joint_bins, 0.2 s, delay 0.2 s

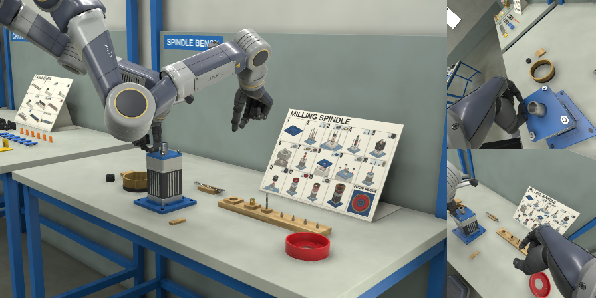R joints 77 40 -55 88 68 -84 -21, 464 -350 1152, -8 33 -94, 96 26 1, 12, tips 15 28 125, 15 66 125, 6 44 74, -10 40 66, -21 39 60. L joints -12 58 -84 46 44 -105 152, 476 32 1011, 0 0 -100, 2 -100 0, 0, tips 17 -36 106, 18 -58 108, 6 -44 63, -10 -41 57, -22 -41 51. Torso joints 843. Base. Camera -478 -1222 1382, 70 68 -22, 70 -71 1

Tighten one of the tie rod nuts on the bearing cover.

128 128 128 127 128 128 127 29 128 128 128 128 128 128 128 128 128 128 128 128 128 128 128 155 133 96 168 108 157 89 0 128 128 128 128 128 128 128 128 128 128 127 127 128 128 128 129 128 128 128
